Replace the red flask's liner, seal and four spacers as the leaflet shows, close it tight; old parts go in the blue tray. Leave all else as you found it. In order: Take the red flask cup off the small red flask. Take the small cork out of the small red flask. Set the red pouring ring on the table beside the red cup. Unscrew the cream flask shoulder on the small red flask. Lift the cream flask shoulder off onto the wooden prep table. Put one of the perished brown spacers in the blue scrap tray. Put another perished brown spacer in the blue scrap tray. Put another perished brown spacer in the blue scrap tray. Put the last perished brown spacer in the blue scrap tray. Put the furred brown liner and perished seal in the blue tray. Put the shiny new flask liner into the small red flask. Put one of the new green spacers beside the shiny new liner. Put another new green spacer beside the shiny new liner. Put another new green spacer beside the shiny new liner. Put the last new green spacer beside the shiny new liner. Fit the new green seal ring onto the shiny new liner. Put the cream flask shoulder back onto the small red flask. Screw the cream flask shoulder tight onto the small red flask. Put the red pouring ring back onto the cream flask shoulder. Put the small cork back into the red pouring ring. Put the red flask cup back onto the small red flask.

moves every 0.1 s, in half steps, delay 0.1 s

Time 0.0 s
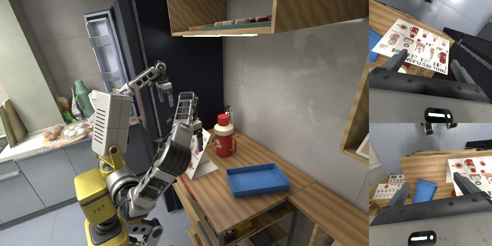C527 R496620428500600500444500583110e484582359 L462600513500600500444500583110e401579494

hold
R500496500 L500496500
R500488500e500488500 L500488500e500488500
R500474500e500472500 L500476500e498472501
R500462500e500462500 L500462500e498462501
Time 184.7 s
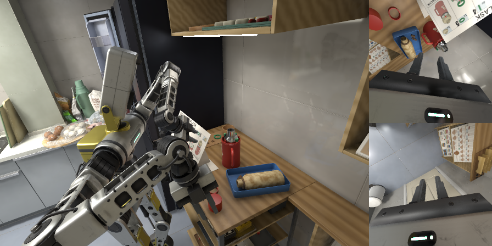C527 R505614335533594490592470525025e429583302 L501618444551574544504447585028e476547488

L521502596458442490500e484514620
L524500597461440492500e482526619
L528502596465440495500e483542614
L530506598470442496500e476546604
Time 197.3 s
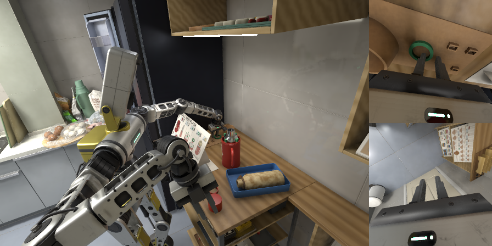C527 R505614335533594490592470525025e429583302 L535699565488596525409499459025e479615534

hold
L500500500500500500475
hold
hold
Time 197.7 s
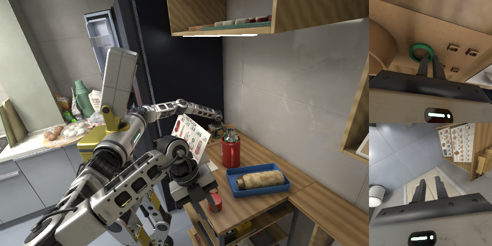C527 R505614335533594490592470525025e429583302 L535699565488596525409499459008e479615534

hold
hold
hold
L500482500
L500462500499502498500e489466520
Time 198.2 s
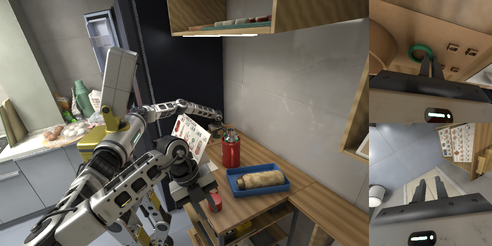C527 R505614335533594490592470525025e429583302 L535698565488596525409499459008e479614534

L500444500500512500500
L502432493499524502500
L505416480499538504500
L508406467500550506500
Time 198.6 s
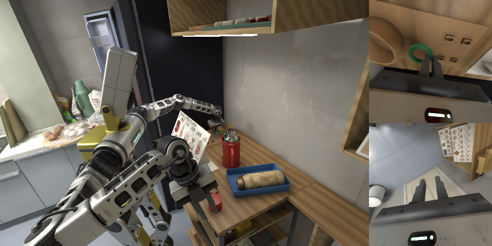C527 R505614335533594490592470525025e429583302 L536685564491596526404499472008e474604541

L511406456500554506500
L515410446500556506500
L517416438500556506500
L517422431502556506500
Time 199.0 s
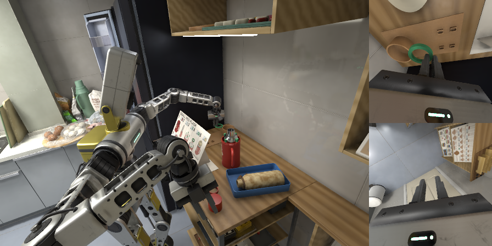C527 R505614335533594490592470525025e429583302 L539664553499596528401495514008e469596544

L520426426502556506500
L521430422502556508500e511470487
L522436418503556505500e518464481
L521440414503558505500e521468478
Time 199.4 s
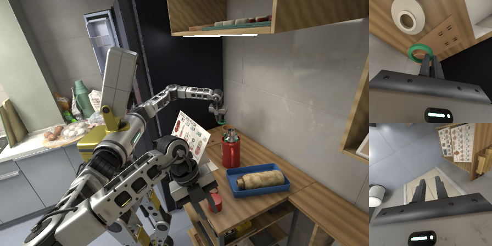C527 R505614335533594490592470525025e429583302 L543648537507596529417490554008e471589542

L522444411503558505500
L523448409503560503500
L524454405505562503500
L524458403507564502500
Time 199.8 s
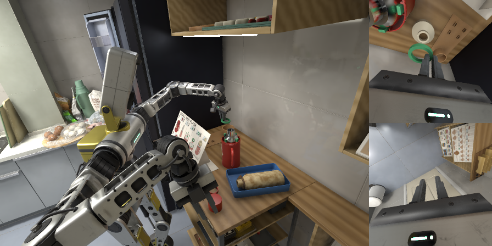C527 R505614335533594490592470525025e429583302 L548636517517595526450486585008e476583536

L526466402507568502500
L525480406507570502500
L517502431504556501500
L508518461502538499500
